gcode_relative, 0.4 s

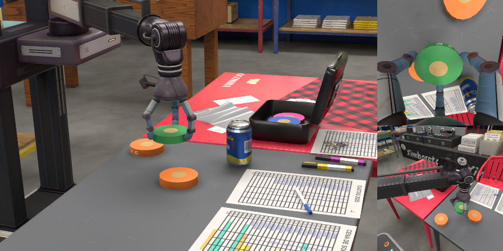R 661 -543 830, 0 0 -100, 73 68 0, 89, tips 0 -57 147, 44 25 147, -44 25 146. Camera 1248 -1956 1354, -34 89 -32, 94 35 -3

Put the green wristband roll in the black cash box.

G91 G1 X10.2 Y27.7 Z2.6 A-4.8 B-5.7 C1.9 S74.8
